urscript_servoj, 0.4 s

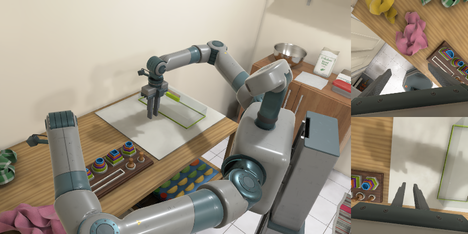R joints 101 51 -97 113 97 -88 84, 553 -267 125, 0 1 -100, -37 -93 -1, 26. L joints 111 59 -94 106 104 -100 76, 553 368 226, -1 0 -100, 48 -88 0, 128. Torso joints 640. Base. Camera 86 917 1023, 23 -78 -58, -93 -36 11
servoj([1.7652, 0.8861, -1.6928, 1.9738, 1.6953, -1.5412, 1.4625]) # right
rq_move(202) # right
servoj([1.9332, 1.0308, -1.6474, 1.8439, 1.8181, -1.7455, 1.3253]) # left
rq_move(0) # left
set_torso([0.640])
set_base([0.000, 0.000, 0.0000])

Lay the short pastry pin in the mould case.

servoj([1.7685, 1.0457, -1.7009, 1.8134, 1.6743, -1.5823, 1.1467]) # right
set_base([0.000, 0.000, 0.0003])
